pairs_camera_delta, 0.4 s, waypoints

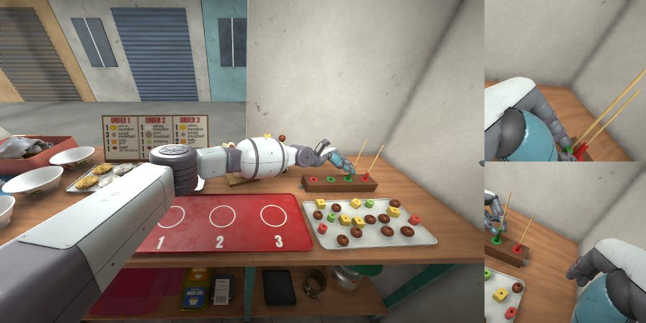R 648 39 368, 0 83 56, 17 -55 82, 119, tips 21 -14 152, 30 130 154, 6 130 155. L 457 31 682, 82 57 -7, -41 50 -76, 0, tips 22 -44 154, 24 -72 155, 9 -54 84. Base. Head 10 34. Camera 507, 0 -83 -56

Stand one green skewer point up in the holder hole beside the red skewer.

R: position x=+0 y=+0 z=+0 thumb thumb_x=+0 thumb_y=+0 thumb_z=+0 | L: position x=+0 y=+20 z=+13 rotation rx=-0.5 ry=+0.3 rz=-0.4 thumb thumb_x=+1 thumb_y=-5 thumb_z=-1 index index_x=+0 index_y=+5 index_z=-2 middle middle_x=+0 middle_y=+0 middle_z=-1 | base forward=+0 left=+0 turn_left=+0.0
